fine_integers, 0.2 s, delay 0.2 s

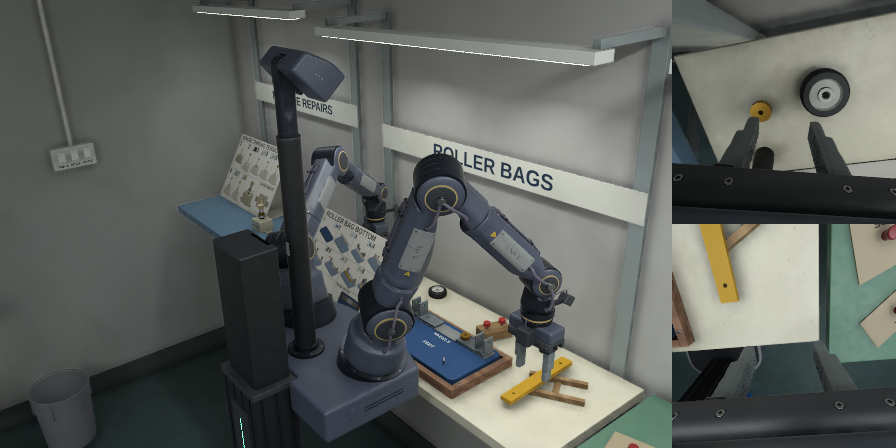R 293 -418 183, 0 0 -100, 0 -100 0, 58. L 553 462 68, 0 -1 -100, -26 -96 1, 50. Base. Camera -690 -1156 1030, 51 77 -38, 82 -57 -6
29280,-41842,18256,-31397,-18,-71,5773,55265,46151,6819,31059,-4166,-50,5000,0,0,0

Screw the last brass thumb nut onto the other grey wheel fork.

29286,-41834,18256,-31399,-18,-63,5773,55748,49024,3821,31156,-4040,-75,5000,-8,-6,0
